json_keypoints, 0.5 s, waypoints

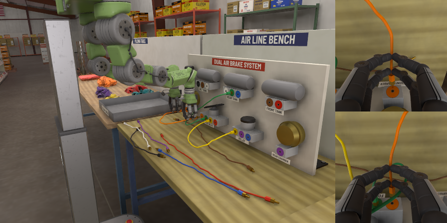R 545 41 892, -1 0 -100, 2 100 0, 0, tips 19 -9 145, 18 6 144, -18 8 145, -18 -9 145. L 546 225 892, 0 0 -100, 11 99 0, 0, tips 19 8 145, 18 -6 144, -18 -7 146, -18 9 146. Base. Camera -194 -1197 1360, 42 86 -28, 89 -45 -4
{"right": {"points": [546.6, 41.0, 1012.2, 544.8, 31.5, 892.2, 545.2, 51.5, 892.2], "thumb": [18.6, -8.9, 145.1], "index": [18.4, 5.6, 144.3], "middle": [-18.4, 8.1, 145.0], "ring": [-18.4, -8.6, 145.1]}, "left": {"points": [546.0, 225.4, 1012.3, 547.2, 235.2, 892.2, 545.1, 215.3, 892.3], "thumb": [18.9, 8.0, 145.2], "index": [18.4, -5.8, 144.2], "middle": [-18.4, -7.1, 145.5], "ring": [-18.4, 9.0, 145.5]}, "base": [0.0, 0.0, 0.000]}

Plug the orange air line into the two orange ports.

{"right": {"points": [546.7, 39.5, 1011.2, 544.8, 29.8, 891.2, 545.2, 49.8, 891.3], "thumb": [18.5, 4.7, 138.3], "index": [18.4, -12.2, 135.0], "middle": [-18.4, -12.8, 133.7], "ring": [-18.4, 12.1, 134.5]}, "left": {"points": [546.6, 223.9, 1011.4, 547.8, 233.6, 891.4, 545.7, 213.8, 891.4], "thumb": [18.7, -5.9, 138.1], "index": [18.4, 12.4, 134.4], "middle": [-18.4, 13.7, 134.1], "ring": [-18.4, -13.1, 134.0]}, "base": [0.1, 0.2, 0.000]}
